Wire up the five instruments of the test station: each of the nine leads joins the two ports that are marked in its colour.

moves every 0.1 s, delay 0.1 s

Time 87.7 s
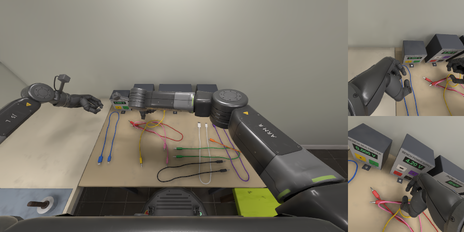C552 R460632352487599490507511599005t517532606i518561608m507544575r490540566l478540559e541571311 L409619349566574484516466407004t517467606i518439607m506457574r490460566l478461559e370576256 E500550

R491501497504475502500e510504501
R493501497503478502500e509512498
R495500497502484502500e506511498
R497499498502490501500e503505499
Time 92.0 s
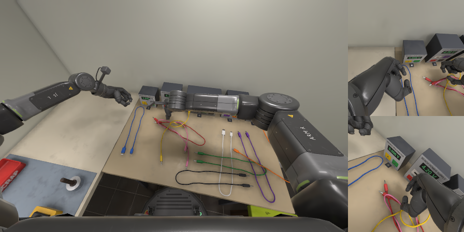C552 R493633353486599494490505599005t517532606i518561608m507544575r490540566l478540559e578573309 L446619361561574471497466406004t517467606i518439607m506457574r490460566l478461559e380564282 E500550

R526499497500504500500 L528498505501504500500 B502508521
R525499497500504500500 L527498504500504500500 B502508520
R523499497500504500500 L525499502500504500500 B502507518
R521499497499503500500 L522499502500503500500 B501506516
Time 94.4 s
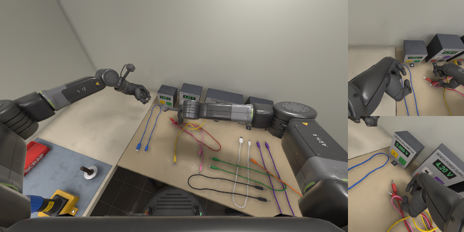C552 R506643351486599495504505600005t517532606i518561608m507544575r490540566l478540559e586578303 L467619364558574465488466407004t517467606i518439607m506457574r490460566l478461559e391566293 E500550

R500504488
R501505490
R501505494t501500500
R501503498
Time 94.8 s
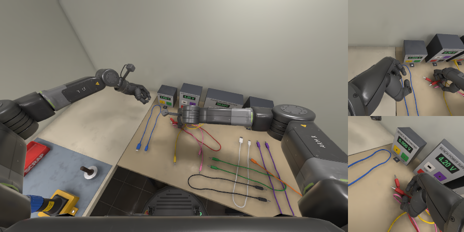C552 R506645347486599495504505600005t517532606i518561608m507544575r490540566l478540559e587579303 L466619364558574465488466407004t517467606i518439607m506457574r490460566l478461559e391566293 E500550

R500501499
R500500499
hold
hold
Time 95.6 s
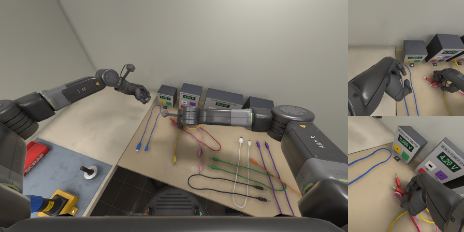C552 R506645347486599495504505600000t518537606i519557608m507544575r490540566l478540559e587579302 L467619364558574465488466407004t517467606i518439607m506457574r490460566l478461559e391566293 E500550

Ri500495500
Rt500501501i501495500
Rt500500499i501497498
Rt501507496i502492495m500500497r500500498l501500498
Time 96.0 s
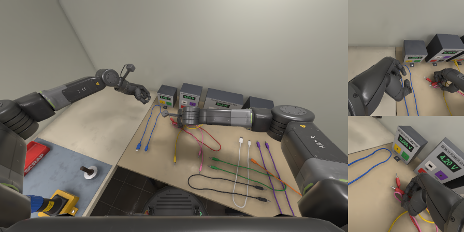C552 R506645347486599495504505600000t518537607i519553609m507544575r490540566l478540559e587579302 L467619364558574465488466407004t517467606i518439607m506457574r490460566l478461559e391566293 E500550

Rt501513492i502487491r500500497
Rt501515492i502486491m500500497l501500497
Rm500500497r500500497
Ri502486490m500500497r500500497l500500498
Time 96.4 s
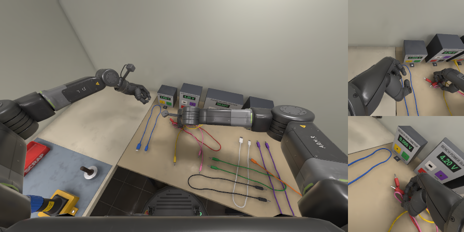C552 R506645347486599495504505600000t517538606i519553609m507544571r490540563l479540556e587579302 L467619364558574465488466407004t517467606i518439607m506457574r490460566l478461559e391566293 E500550

Ri503485490m500500497r500500497l500500498
Rm500500497r500500497l500500498
R501498499
R501495499t502515491i503485489m500500497r500501497l500501498
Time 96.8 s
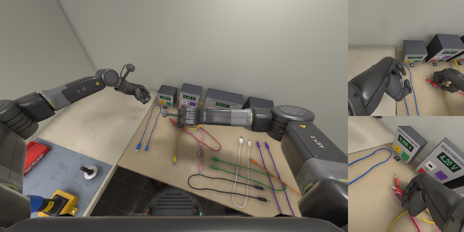C552 R506645347486599495504505600000t517538607i519552609m507544567r490540559l479540554e587579302 L467619364558574465488466407004t517467606i518439607m506457574r490460566l478461559e391566293 E500550

R501490500
R501485500m500500497l500501498
R500483499m500501498r499501499
R500485499
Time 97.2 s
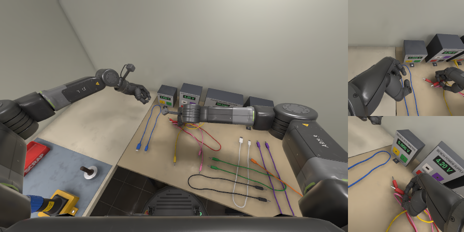C552 R506640347486599495504505600000t517538607i519552609m507544564r490541557l478541552e588577303 L467619364558574465488466407004t517467606i518439607m506457574r490460566l478461559e391566293 E500550

R500490499
R501495499r500501499l500501499
R501498499
hold
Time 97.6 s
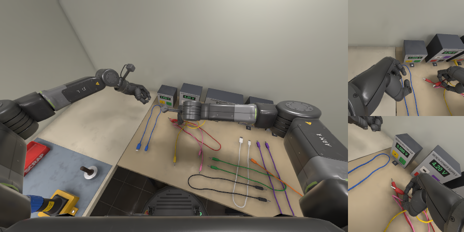C552 R506638347486599495504505600000t517538607i519552609m507545563r490542556l478542551e588576303 L467619364558574465488466407004t517467606i518439607m506457574r490460566l478461559e391566293 E500550

hold
R500499499500502500500 L495499501500499500500
R500498498500506500500 L488499503500497500500
R500497498500511499500 L477498506500495500500
R500497497500515499500 L468498509500493500500
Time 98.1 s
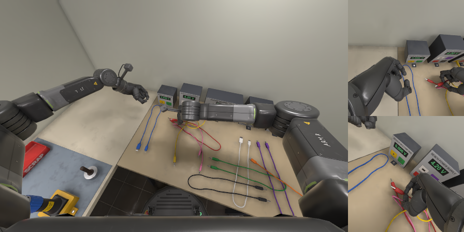C552 R506637347486599496512505599000t517538607i519552609m507545563r490542556l478542551e586576304 L461618365559574467491465407004t517467606i518439607m506457574r490460566l478461559e389566291 E500550

R500497497500518499500 L462499511500492500500
R499497497499519499500 L460499511500492500500
R500496498499519499500 L463499510501493501500
R500496497499519498500 L469498509501493501500
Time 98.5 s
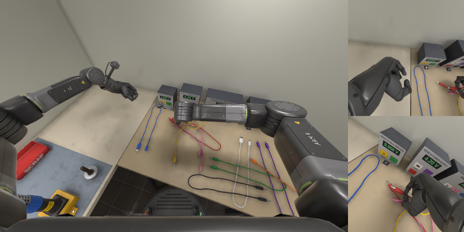C552 R506636346487599499538506592000t517538607i519552609m507545563r490542556l478542551e580578306 L445618371562574474502466406004t517467606i518439607m506457574r490460566l478461559e385566287 E500550

R500497497499520498500 L479498506500495500500
R500497497499519499500e480493508 L488498504500497500500
R500497497500519499500e481483510 L495499501
R501496498500519499500e480478511
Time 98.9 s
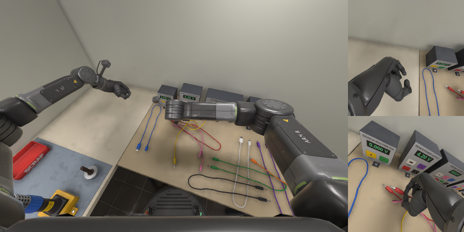C552 R506636345489599502562506578000t517538607i519552609m507545563r490542556l478542551e572576309 L439618373563574477507466406004t517467606i518439607m506457574r490460566l478461559e384566286 E500550

R500496497499519499500e480485508
R500496497499519499500e482493505
R500496497499519499500e482493504
R500496498498519499500e482492504
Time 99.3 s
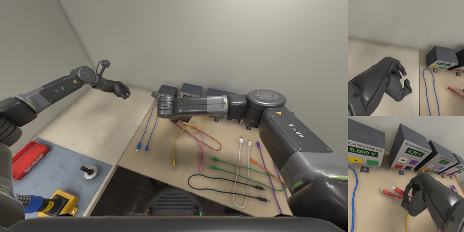C552 R506634344491600503582506558000t517538607i519552609m507545563r490542556l478542551e565571311 L439618373563574477507466406004t517467606i518439607m506457574r490460566l478461559e384565286 E500550

R500496498498519500500e483489504
R500497497499519500500e483486504
R500496497499519500500e483483504
R500496497499519500500e483484503
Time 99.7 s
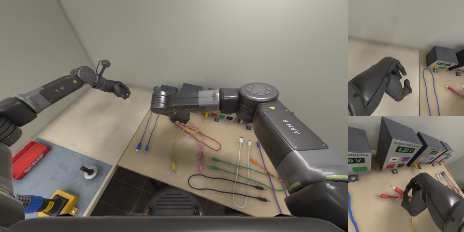C552 R505634344492600504593506536000t517538607i519552609m507545563r490542556l478542551e560567312 L439618373563574477507466406004t517467606i518439607m506457574r490460566l478461559e384565286 E500550

R500496498499519500500e484488502
R501496498498519500500e486490501
R501497497498519500500e486493501
R500496498499519500500e487491500
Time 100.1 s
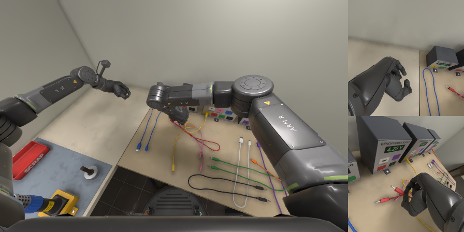C552 R505632343493600504600506505000t517538607i519552609m507545563r490542556l478542551e552561313 L439618373563574477507466406004t517467606i518439607m506457574r490460566l478461559e384566286 E500550

R500497497499519500500e488496500
R500496498499519500500
R500497497499517500500
R501496498499515501500e496508499
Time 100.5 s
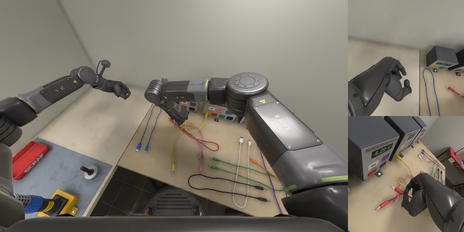C552 R505631343495600504598506481000t517538607i519552609m507545563r490542556l478542551e549560313 L439618373563574477507466406004t517467606i518439607m506457574r490460566l478461559e384565286 E500550

R501498498499511501500e498508499
R501499499500507500500
hold
R501498499
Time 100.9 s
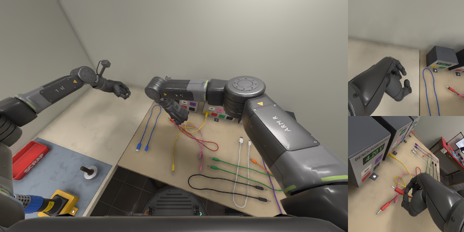C553 R505631342495600504594506467000t517538607i519552609m507545563r490542556l478542551e548562313 L439618373563574477507466406004t517467606i518439607m506457574r490460566l478461559e384565286 E500550

hold
hold
R503502504
R504507510
R506512516
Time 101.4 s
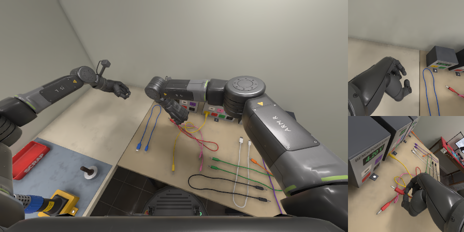C552 R505632344495600504594506467000t517538607i519552609m507545563r490542556l478542551e548563313 L439618373563574477507466406004t517467606i518439607m506457574r490460566l478461559e384565286 E500550

R508515521501499500500e492516496
R509514522e492516495
R509513520
R507507516
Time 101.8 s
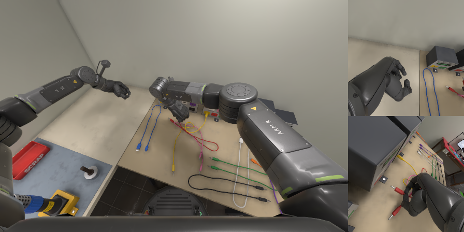C552 R508637351495600504594506468000t517538607i519552609m507545563r490542556l478542551e545568312 L439618373563574477507466406004t517467606i518439607m506457574r490460566l478461559e384565286 E500550

R505503511
hold
R501499501501500500500
R501499499
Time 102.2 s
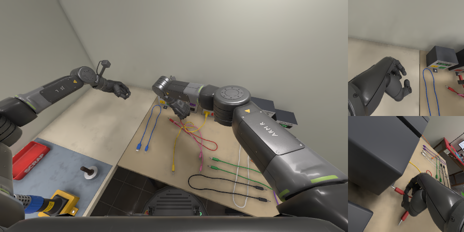C552 R510640357495600505594506468000t517538607i519552609m507545563r490542556l478542551e542569311 L439619373563574477507466406004t517467606i518439607m506457574r490460566l478461559e384565286 E500550

hold
hold
R501499501
R502499502
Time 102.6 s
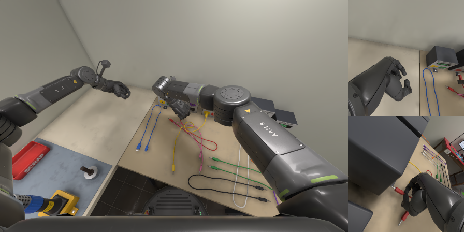C552 R510640357495600505594506468000t517538607i519552609m507545563r490542556l478542551e542569311 L439619373563574477507466406004t517467606i518439607m506457574r490460566l478461559e384565286 E500550

R502499502
R502499502
R502499503
R502499503
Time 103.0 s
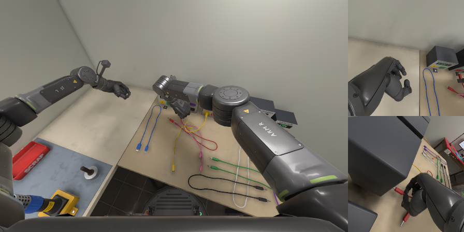C552 R510640359495600505594506468000t517538607i519552609m507545563r490542556l478542551e541569311 L439619373563574477507466406004t517467606i518439607m506457574r490460566l478461559e384565286 E500550

R502498503
R502498502
R503499503
R502499502
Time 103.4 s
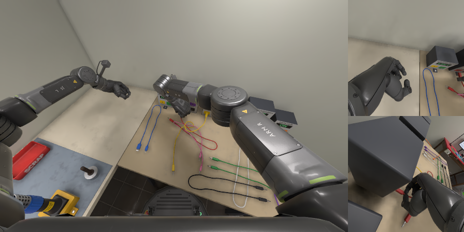C552 R511640360495600505594507468000t517538607i519552609m507545563r490542556l478542551e539569311 L439618373563574477507466406004t517467606i518439607m506457574r490460566l478461559e384565286 E500550

R502499502
L501499500
hold
hold
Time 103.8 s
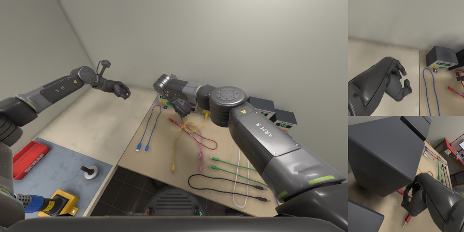C552 R511640361495600505594507468000t517538607i519553609m507545563r490542556l478542551e539569311 L439619373563574477507466406004t517467606i518439607m506457574r490460566l478461559e385566287 E500550

R504498503
R505498505
R505498507
R504498507
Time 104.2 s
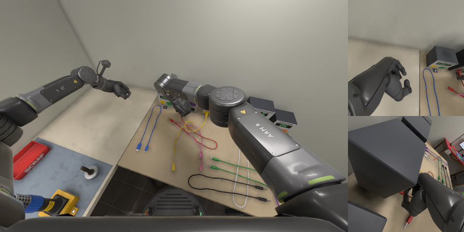C552 R511640362495600505595507468000t516538606i519553609m507545563r490542556l478542551e538569310 L439619373563574477507466406004t517467606i518439607m506457574r490460566l478461559e385566287 E500550

R505498509501500500500
R506498510
R507498511
R507498511
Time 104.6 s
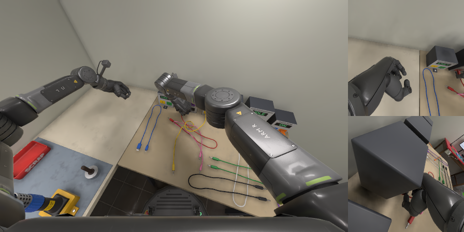C552 R512640365495600505594507468000t515538607i519553609m507545563r490542556l478542551e535569310 L439618373563574478507466406004t517467606i518439607m506457574r490460566l478461559e385566288 E500550

R506499509
R505500509
R504500505
R503500501
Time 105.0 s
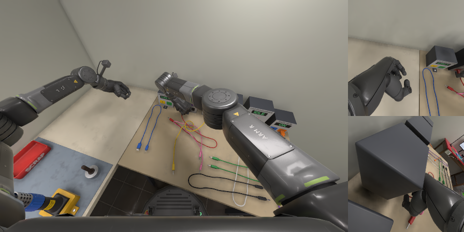C552 R512640365495600505595507468000t515538607i519553609m507545563r490542556l478542551e534570311 L439618374563574478507466406004t517467606i518439607m506457574r490460566l478461559e385566288 E500550

R503500500
hold
hold
hold
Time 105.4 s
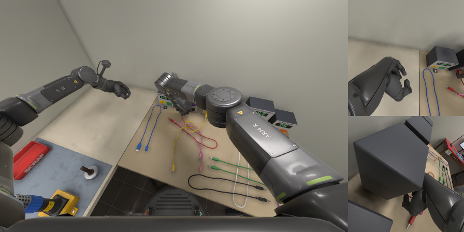C552 R512640364495600505594507468000t516538607i519553609m507545563r490542556l478542551e536569310 L439619373563574477507466406004t517467606i518439607m506457574r490460566l478461559e385566287 E500550

R502499498t502508496i501491495 L508499497500503500500
R501499496t499500500i500499500 L517499495500507500500
Rt500499500i501501500 L528498492500511500500
Rt499498500i500502500 L533497490500513500500
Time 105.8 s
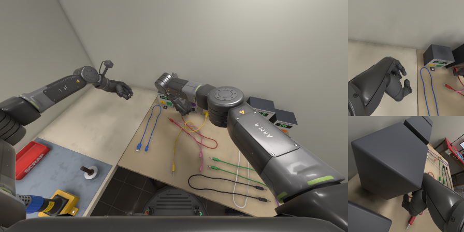C553 R512640363495600506594507468000t516538607i519553609m507545563r490542556l478542551e538569310 L445619371561574472498466406004t517467606i518439607m506457574r490460566l478461559e386566288 E500550

R500494496t500497499i500503500 L529498490500511500500
R500488493500499500500t500496500i499506500m500500502r500499502l500499501 L519499493500507500500
R499480489500495500500t501495500i499507499m500499505r500497503 L509499496500504500500
R498479485501490500500t501498500m500500506r500499506l501498505
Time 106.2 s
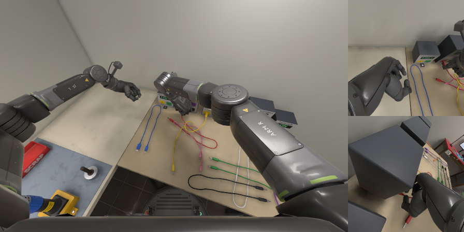C552 R511637361495600506595507469002t515534606i519558609m507545564r490542557l478541551e539567311 L453619368558574465488466407004t517467606i518439607m506457574r490460566l478461559e389567291 E500550

R496486484502482500500t502499500m500500506r500499504l501499504e524492505 L501498499
R495498485502475499500m500500505r500500503l501499506e520498502
R495505487502471499500i500500499m500499504r500500502
R495505487502471500500r500500502l500499503
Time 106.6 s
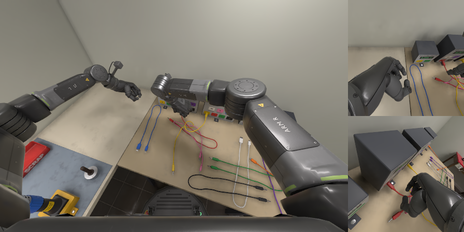C552 R509634355494600507600506504005t517532606i518562608m507544573r490540562l479539558e551563313 L453618368557574464487466407004t517467606i518439607m506457574r490460566l478461559e389567291 E500550

R495505487502471500500r500500502
R494505487503470501500m499500501r500500502l500500501
R495506487503470501500r500500502
R495505487502471501500e519501499 L501499499
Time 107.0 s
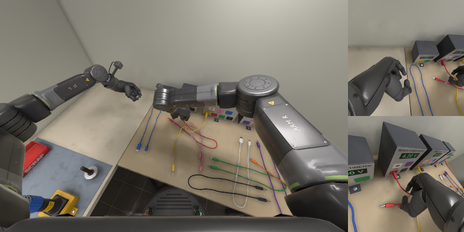C552 R506636351490599507591506540005t518532606i518562608m506543574r490540565l478539559e557562313 L453618368557574464487466407004t517467606i518439607m506457574r490460566l478461559e389567291 E500550

R495504488502474501500e517502499
R496504489502478501500e515500499 Le500497501
R498502493501484501500
R499501495500490501500
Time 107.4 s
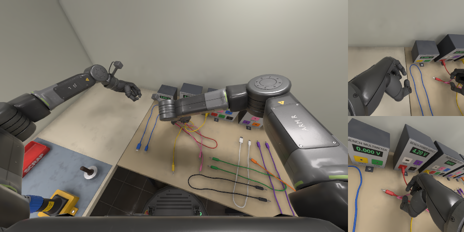C553 R504638346487599506571505570005t518532606i518562608m506543574r490540566l478539559e564561313 L453618368557574464487465407004t517467606i518439607m506457574r490460566l478461559e389567291 E500550

hold
hold
R500499499
R500499499501500500500
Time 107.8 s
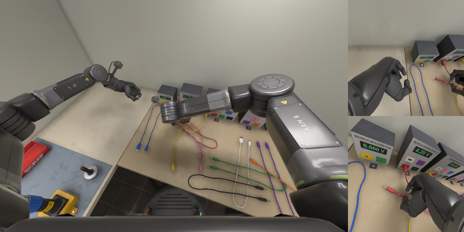C553 R504638345486599505567506574005t518532606i518562608m506543574r490540566l478539559e566561313 L453618368557574464487466407004t517467606i518439607m506457574r490460566l478461559e389566291 E500550

hold
hold
R498502502
R495505505
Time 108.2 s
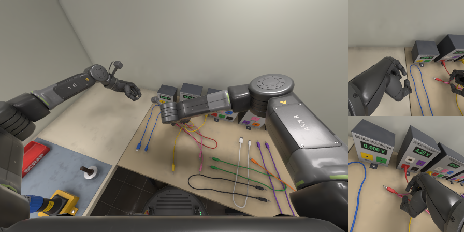C552 R503638346486599506567505574005t518532606i518562608m506543574r490540566l478539559e565561313 L453618368557574464487466407004t517467606i518439607m506457574r490460566l478461559e389566291 E500550

R492510507
R491514508
R494514505
R498513502
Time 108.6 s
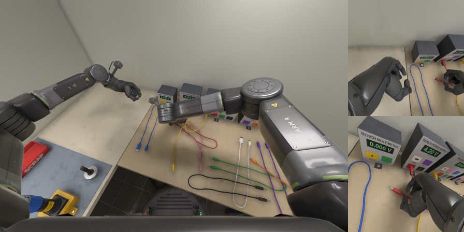C553 R500643349487599505567505574005t518532606i518562608m506543574r490540566l478539559e562564313 L453618368557574464487465407004t517467606i518439607m506457574r490460566l478461559e389566291 E500550

R500509500500500501500
R501506499
hold
Rm501501501
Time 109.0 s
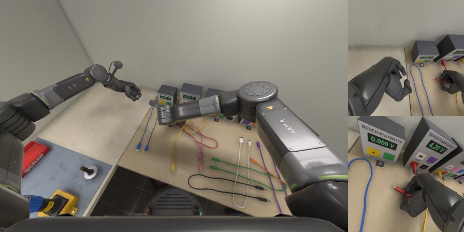C552 R500647349486599505567506574005t518532606i518562608m506543574r490540566l478539559e560566313 L453618368557574465487466407004t517467606i518439607m506457574r490460566l478461559e389566291 E500550

Ri500499500
hold
Rt500503500i500497500
Rt500505500i500495500m499500500
hold
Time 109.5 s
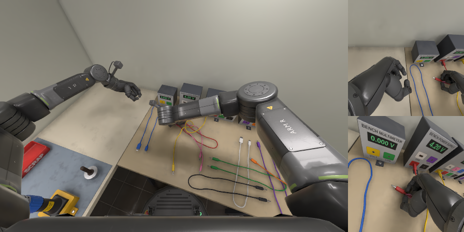C552 R500647349486599505567506574001t518535607i518559608m507544574r490540566l478539559e560566313 L453618368557574464487466407004t517467606i518439607m506457574r490460566l478461559e389566291 E500550

Ri501495500
Ri500500499
Rt500502500i500501500
Rt500503500i500501500
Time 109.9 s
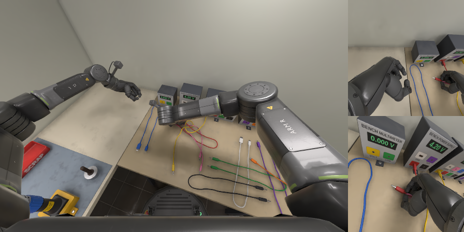C552 R500647349486599505567506574000t518536607i518558608m506544574r490540566l478539559e560566313 L453618368557574464487466407004t517467606i518439607m506457574r490460566l478461559e389566291 E500550

Rt500503499
Rt500504499
Rt500504499
hold
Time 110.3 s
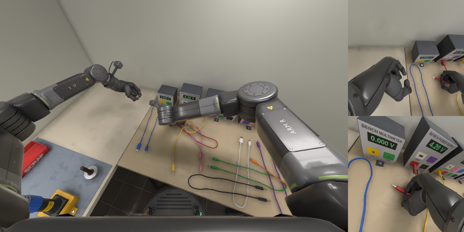C552 R500647349486599505567506574000t517538607i519559608m506544574r490540566l478539559e560566313 L453618368557574464487466407004t517467606i518439607m506457574r490460566l478461559e389566291 E500550

Rt500504499
hold
Rt500499499
Rt501503498i501495498m500500499
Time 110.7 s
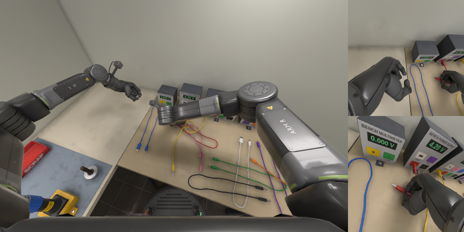C552 R500647349486599505567506574000t517540607i519559609m506544574r490540566l478539559e560566313 L453618368557574464487466407004t517467606i518439607m506457574r490460566l478461559e389566291 E500550

Ri501495497m500500498r500501498l501500498
Rt501504498m500500497
Ri500497498r500500498l500500498
Ri500497499r500500498
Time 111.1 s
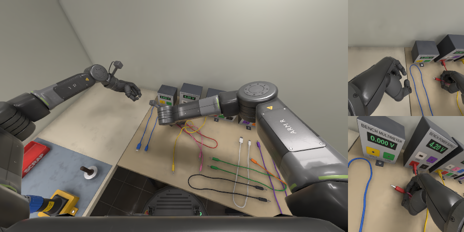C553 R500647349486599505567506574000t518540606i519557607m506544571r490541564l479539558e560566313 L453618368557574464487466407004t517467606i518439607m506457574r490460566l478461559e389566291 E500550

R501496499t500504498i500496499m500500498l500501498
R501493499t501505497i501495498r500501498
R501487500t501506497m500500498r500501498l500501498
R501483500i501494497m500500498r500501498
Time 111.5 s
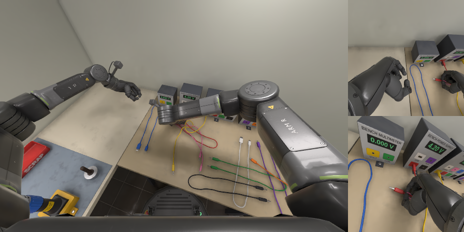C553 R500645349486599505567506574000t518540606i519556607m506544569r490541562l479540556e560566313 L453618368557574464487465407004t517467606i518439607m506457574r490460566l478461559e389566291 E500550

R501483499t501507496m500500498l500500499
R501487499t501508495i501493496m500500498r500500498l500500499
R500493499t501509495
Ri502492496m500500499l500500499
